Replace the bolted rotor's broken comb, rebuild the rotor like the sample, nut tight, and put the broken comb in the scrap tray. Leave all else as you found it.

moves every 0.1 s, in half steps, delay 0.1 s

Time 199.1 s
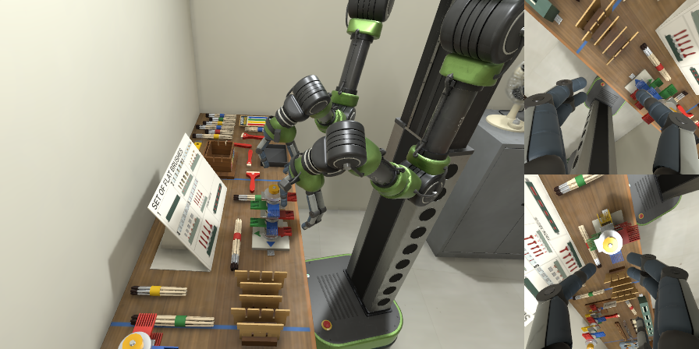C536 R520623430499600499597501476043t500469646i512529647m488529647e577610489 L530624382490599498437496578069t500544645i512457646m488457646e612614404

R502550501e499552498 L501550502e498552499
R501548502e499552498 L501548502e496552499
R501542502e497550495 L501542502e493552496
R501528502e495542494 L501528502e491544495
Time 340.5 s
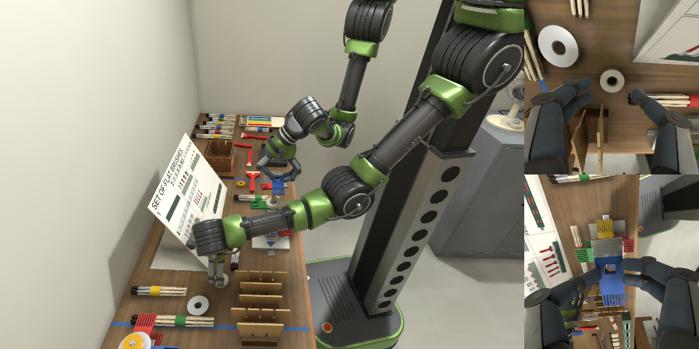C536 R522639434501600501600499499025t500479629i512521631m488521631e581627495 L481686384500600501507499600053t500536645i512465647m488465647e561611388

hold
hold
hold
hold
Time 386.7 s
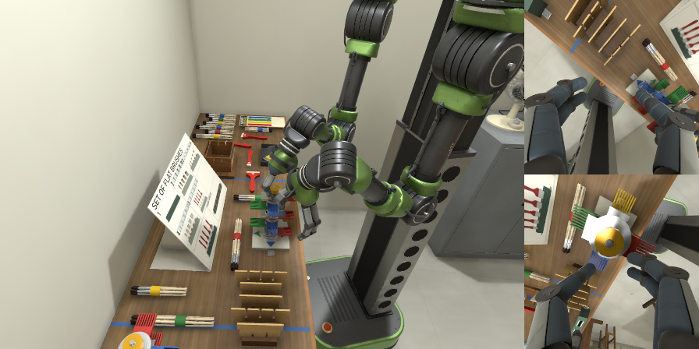C536 R524644424500600500587500549044t500468645i512530646m488530646e582627497 L529635384491600499439496579069t500543645i512458647m488458647e610628400

R507500506
R518500532
R526500560
R509500584
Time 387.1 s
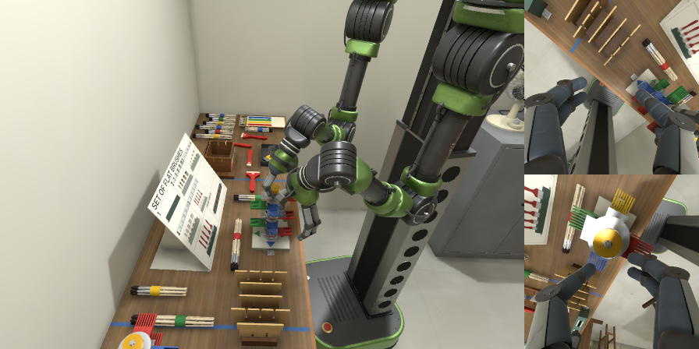C536 R525644425500600500587500549045t500468645i512530646m488530646e583627498 L529635384491600499439495579069t500543645i512458647m488458647e611628401

R479498586
R442500570
R427502541t500516499
R429500492t500514498
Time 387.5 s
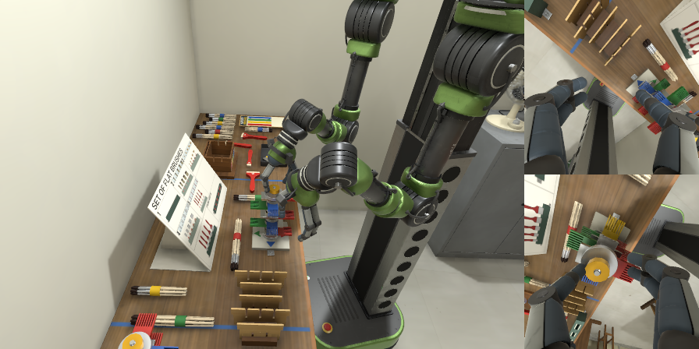C536 R522644437500600500587500550054t500459646i512530646m488530646e587628505 L529635384491600499439495579069t500543645i512458647m488458647e611628400

R447498447t500504499
R484498420t500499500
R523498415
R560498432m500487499
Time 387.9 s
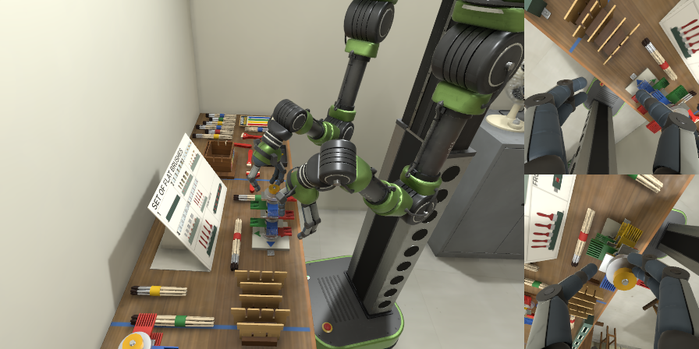C536 R513644433501600501587499550049t500470645i512530646m488542647e580627498 L529635385491600498440496580069t500543645i512458647m488458647e610628401

R578498461m500482499
R575500507i500486499m500491499
R558500552m500498500
R517500582i500498500m500501500
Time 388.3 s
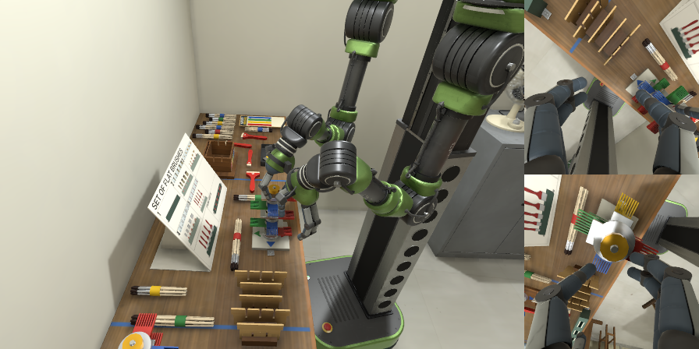C536 R524644426500600500587500550045t500469645i512532647m488529646e583627497 L529635384491600499439495579069t500543645i512458647m488458647e610628401

R480498588m500502500
R444502571i500501500
R426502545t500514499
R429500492t500513499
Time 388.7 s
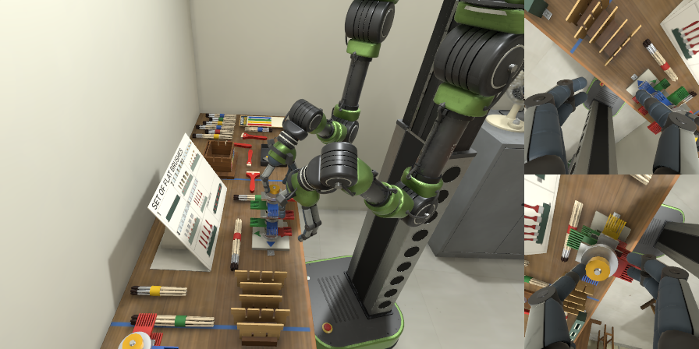C536 R522644437500600500587500550053t500459646i512530646m488530646e587628505 L530635384491600499439495579069t500543645i512458647m488458647e611628400

R446498449t500504500
R486498419t500499500
R525498416t500498500
R560496430m500487499
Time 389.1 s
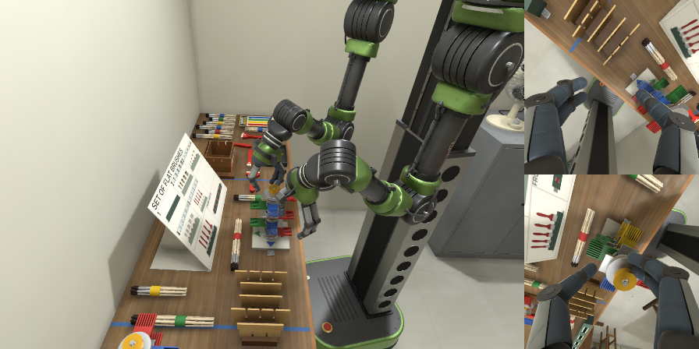C536 R513644434501600501587499550049t500470645i512530646m488542647e580627498 L529635385491600498440496580069t500543645i512458647m488458647e610628401

R573496457m500481499
R545498495i500487499m500490499
R510500530t500505500i500502499m500496500
R487498544i500507500m500495500
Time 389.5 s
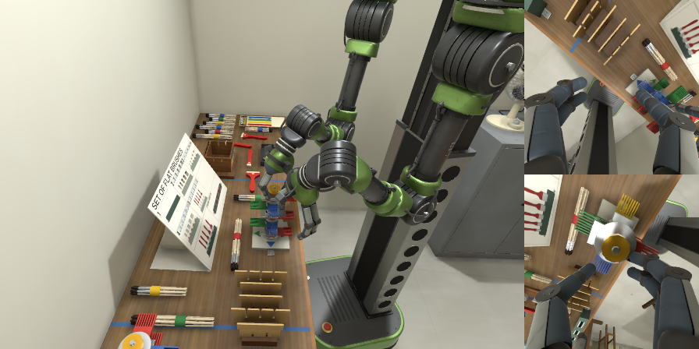C536 R522644425500600500587500550045t500469645i512532647m488528646e582627497 L530635384491600499439495579069t500543645i512458647m488458647e611628401

R481500542
Rt500505500m500496500
R496498513t500504500m500496500
Rt500504500m500496500
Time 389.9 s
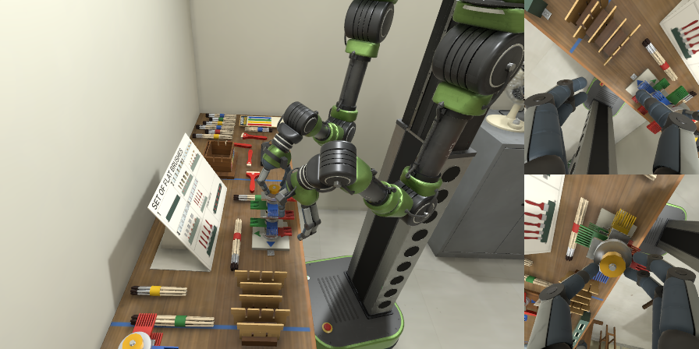C536 R520644432500600500587500549040t500474645i512538647m488524646e583628500 L529635384491600499439496579069t500543645i512458647m488458647e610628400

R502498501t500502500m500501500
Rt500509497i500492499m500494498
Rt500517494i500486498m500488496
Rt500521491i500482497m500483494
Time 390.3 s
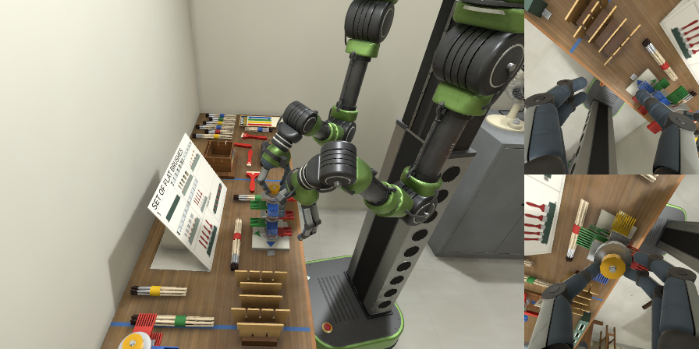C536 R520644432500600500587500549037t500477645i512538647m488523646e583628500 L529635384491600499439495579069t500543645i512458647m488458647e611628401

R503498503500502500500t500522490i500485497m500481493
R503498503500512500500t500523489i500488497m500478492
R505498504500524500500t500525488i500490497m500475491
R505498504499532502500t500528487i500487496m500472490
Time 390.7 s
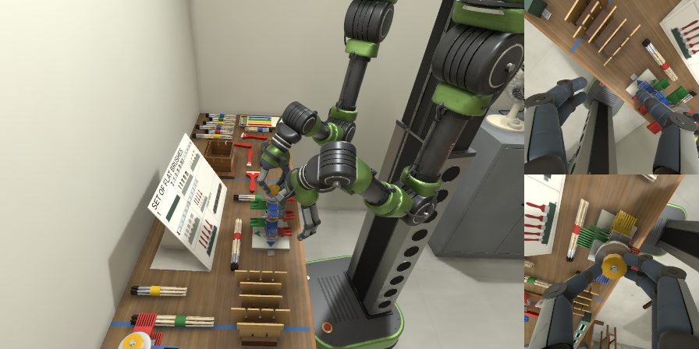C536 R519644432500600500588500548026t500480644i512524645m488523646e583628500 L529635384491600499439495579069t500543645i512458647m488458647e611628401

R505498504499536502500
R505498506500538500500
R503498505500536500500
R503498503500528500500
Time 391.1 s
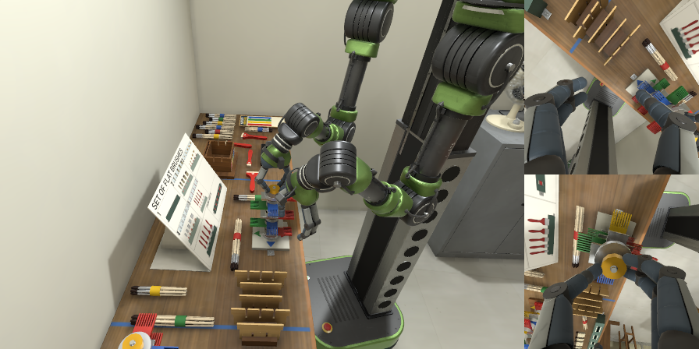C536 R519644432500600500595500531026t500480644i512523644m488522646e583627499 L529635384491600499439495579069t500543645i512458647m488458647e611628401

R505498504500522500500
R505498504500518500500
R501498502500496500500
hold
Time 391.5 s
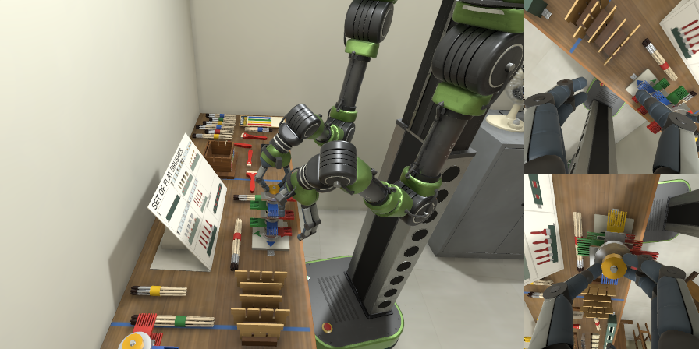C536 R519644432500600500598500518026t500480644i512523644m488523647e582627497 L529635384491600499439495579069t500543645i512458647m488458647e611628401

hold
hold
hold
Rt500517494i500492498m500482494
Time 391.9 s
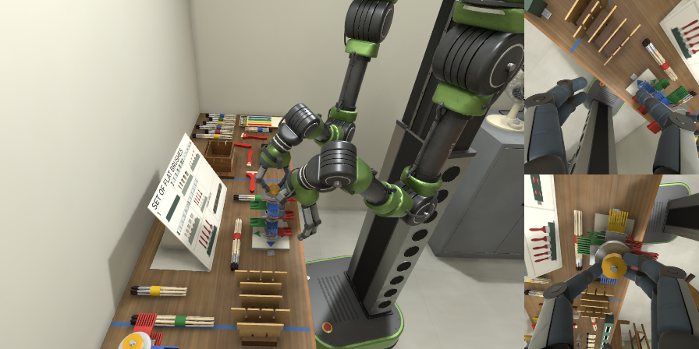C536 R519644432501600500597500523026t500480644i512524645m488523647e582627498 L529635384491600499439495579069t500543645i512458647m488458647e611628401

Rt500503499i500498500m500497499
Rt500499500i500501500m500501500
R503500503t500498500i500502500m500502500
Rt500497500i500504500m500503500
Rt500494500i500506500m500506500
Rt500492501i500506501
Ri500502501
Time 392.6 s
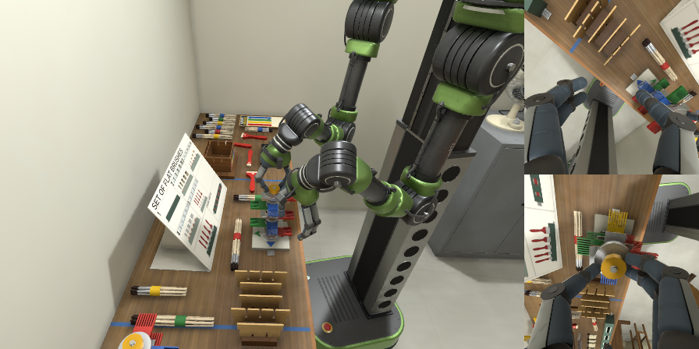C536 R519644432500600500598500522035t500475645i512528645m488527647e582627498 L529635384491600499439495579069t500543645i512458647m488458647e611628401

Ri500499501m500501499
hold
R501496502i500499501
R501490502
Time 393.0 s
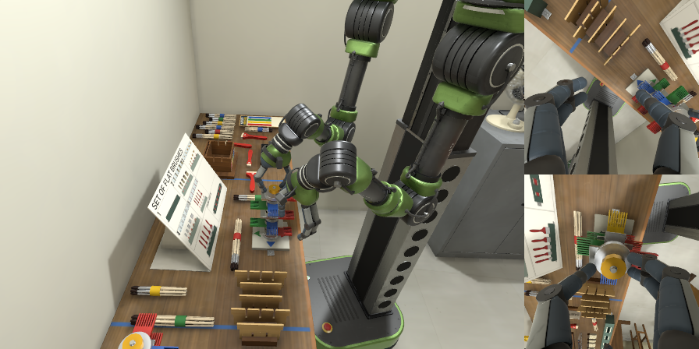C536 R519644432500600500598500522044t500469646i512530646m488530646e582627498 L529635384491600499439495579069t500543645i512458647m488458647e611628401

R501480502
R502470501
R508448502499500502500t500493500i500507500m500507500
R526414505497498503500t500492500i500508500m500508500
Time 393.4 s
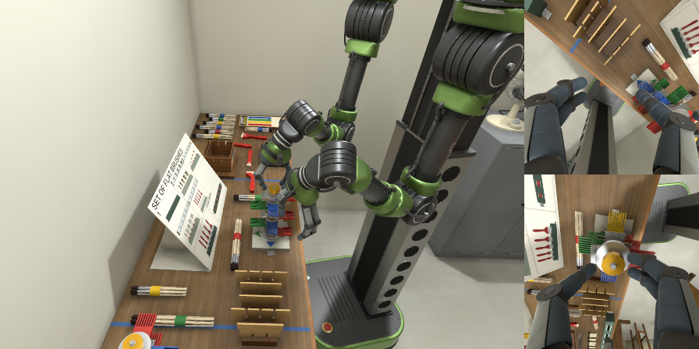C536 R519641432500600500598500522044t500469646i512530647m488530646e582627497 L529635384491600499439495579069t500543645i512458647m488458647e611628401

R543384509496496505500t500493500
R553370511496494507500
R551384511496494507500
R535426510
